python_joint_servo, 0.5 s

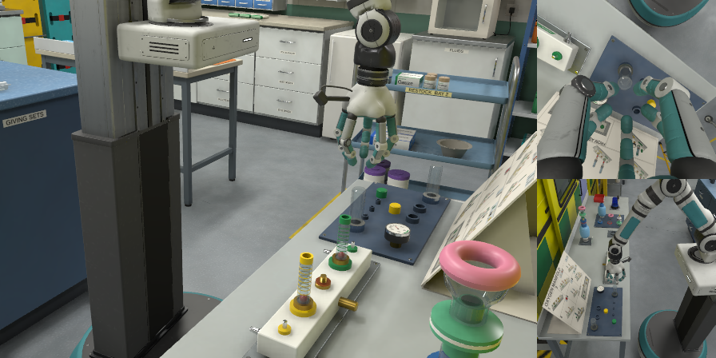R joints 7 36 116 0 28 -69, 520 -55 165, 0 0 -100, 46 89 0, 43, tips 0 -30 147, 28 -9 147, 17 24 147, -17 24 147, -28 -9 147. Torso joints 814. Base. Camera 720 -1065 515, -35 86 -38, 92 39 4
arm.servo_j([0.119, 0.627, 2.027, -0.006, 0.489, -1.211])
arm.gripper.move(0.043)
arm.move_thumb(0.000, -0.030, 0.147)
arm.move_index(0.028, -0.009, 0.147)
arm.move_middle(0.017, 0.024, 0.147)
arm.move_ring(-0.017, 0.024, 0.147)
arm.move_little(-0.028, -0.009, 0.147)
torso.move(0.814)
base.move(0.000, 0.000, 0.000)

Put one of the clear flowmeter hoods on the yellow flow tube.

arm.servo_j([0.123, 0.737, 1.993, -0.007, 0.413, -1.213])
arm.move_index(0.027, -0.009, 0.147)
